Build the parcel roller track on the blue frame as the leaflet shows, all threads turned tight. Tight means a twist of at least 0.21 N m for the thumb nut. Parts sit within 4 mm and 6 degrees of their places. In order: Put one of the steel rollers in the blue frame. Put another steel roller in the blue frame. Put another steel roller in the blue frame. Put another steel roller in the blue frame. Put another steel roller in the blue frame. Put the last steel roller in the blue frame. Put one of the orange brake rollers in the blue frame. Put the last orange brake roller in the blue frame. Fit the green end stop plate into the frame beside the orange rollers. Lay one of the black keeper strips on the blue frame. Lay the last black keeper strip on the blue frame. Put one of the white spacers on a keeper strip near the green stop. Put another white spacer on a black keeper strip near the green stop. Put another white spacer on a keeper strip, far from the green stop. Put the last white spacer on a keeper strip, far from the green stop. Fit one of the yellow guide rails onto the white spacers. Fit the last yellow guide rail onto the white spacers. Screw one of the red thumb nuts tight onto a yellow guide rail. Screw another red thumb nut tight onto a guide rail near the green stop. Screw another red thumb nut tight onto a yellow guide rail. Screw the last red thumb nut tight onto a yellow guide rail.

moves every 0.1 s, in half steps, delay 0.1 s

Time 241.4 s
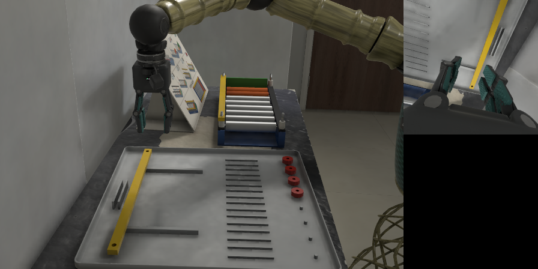C524 R472602487501600500400501504050e540536587

R459500401e479514393
R457500402e484516389
R459502403e488520387
R464512414e492524398
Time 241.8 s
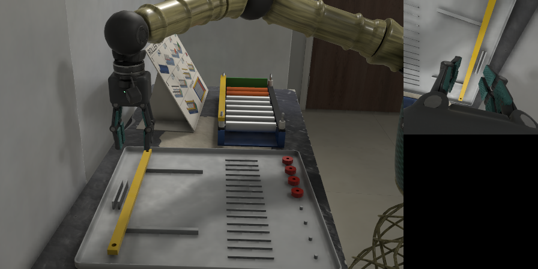C524 R463603465501600500400501504050e535540561

R467522429e496528413
R477534456e496528445
R490540480e497524480
R496528499
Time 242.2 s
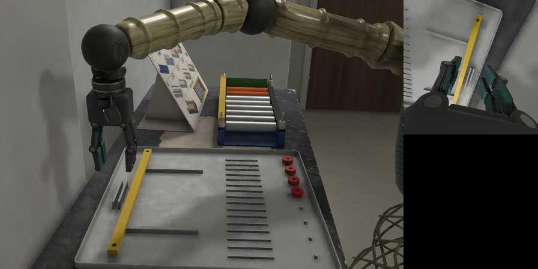C524 R457607449501600500400501504050e534546542

R499516502
hold
hold
hold
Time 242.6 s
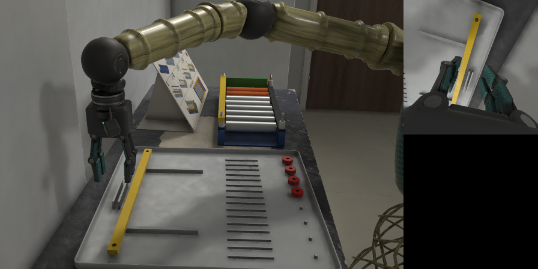C524 R457612448500600500400500504050e533548541

hold
hold
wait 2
R500500503
hold
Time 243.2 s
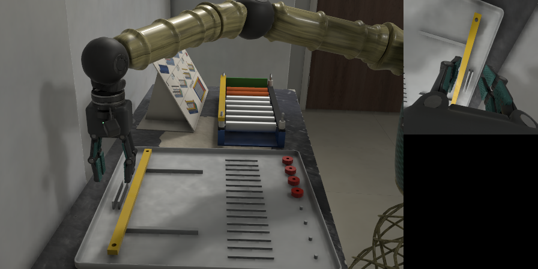C524 R456612449500600500400500504050e533548541

hold
hold
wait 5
R501502508500498500479
R505504521
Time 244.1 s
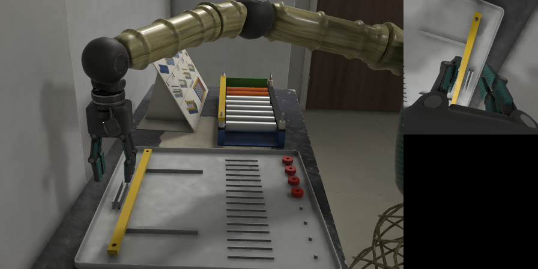C524 R456612449500600500400500504050e533548542

R509508546
R512514568e500496579
R515518585e501500594
R516520593498502499500e504498600
